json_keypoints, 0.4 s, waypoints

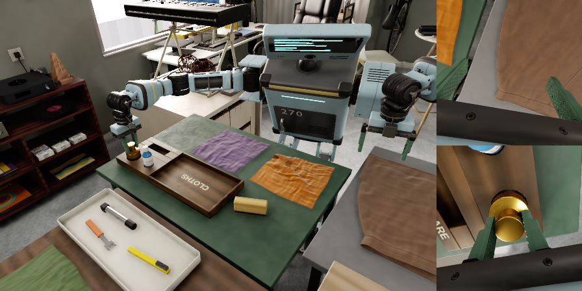R 536 -619 84, 0 0 -100, 97 -25 0, 35. L 402 296 207, 0 0 -100, 0 100 0, 110. Base. Camera 1280 194 755, -73 -39 -55, -44 90 -6
{"right": {"points": [536.1, -619.8, 204.4, 509.4, -612.3, 84.5, 562.6, -626.1, 84.4]}, "left": {"points": [401.7, 295.6, 327.1, 401.6, 360.7, 207.1, 401.7, 230.7, 207.0]}, "base": [0.0, 0.0, 0.000]}

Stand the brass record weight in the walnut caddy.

{"right": {"points": [536.1, -619.5, 196.0, 526.4, -616.5, 76.0, 545.8, -621.5, 76.0]}, "left": {"points": [401.3, 296.0, 327.1, 401.3, 361.1, 207.1, 401.3, 231.1, 207.1]}, "base": [-0.1, -0.1, 0.000]}
